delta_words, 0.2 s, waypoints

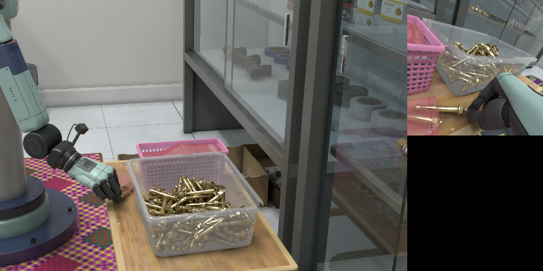R -209 689 1366, 44 89 12, 77 -31 -56, 0, tips 14 41 125, 17 50 125, 6 43 72, -10 41 64, -21 39 58. Camera 706, 1 35 94, 100 -2 0

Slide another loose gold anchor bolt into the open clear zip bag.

R right 4 down 2 away 17 tipaway 0t500502500i500500501m500500500r500500499l500500500
